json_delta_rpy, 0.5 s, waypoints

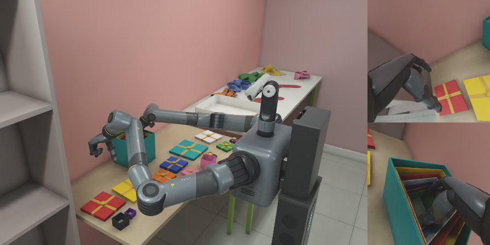R 778 -50 846, 0 2 -100, 79 61 1, 40, tips 16 9 124, 27 86 125, 6 44 75, -13 40 67. L 640 301 993, 0 0 -100, -97 -23 0, 62, tips 14 14 121, 27 -85 126, 6 -44 75, -13 -40 67. Base. Camera -288 1114 1698, 49 -77 -42, -84 -54 1

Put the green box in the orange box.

{"right": {"position": {"x": -0.7, "y": 0.5, "z": -5.2}, "grip": 0.32, "thumb": {"thumb_x": 1.5, "thumb_y": 8.5, "thumb_z": 0.0}, "index": {"index_x": -0.5, "index_y": -9.5, "index_z": 0.0}, "middle": {"middle_x": 0.0, "middle_y": 0.0, "middle_z": 0.5}, "ring": {"ring_x": 0.0, "ring_y": -0.3, "ring_z": 0.2}}, "left": {"position": {"x": 0.0, "y": 0.0, "z": -0.1}, "thumb": {"thumb_x": -0.2, "thumb_y": 0.2, "thumb_z": 0.5}, "index": {"index_x": 0.2, "index_y": -0.2, "index_z": 0.0}, "middle": {"middle_x": 0.0, "middle_y": -0.1, "middle_z": 0.3}, "ring": {"ring_x": 0.0, "ring_y": 0.0, "ring_z": 0.6}}, "base": {"forward": 0.1, "left": 0.0, "turn_left": 0.0}}
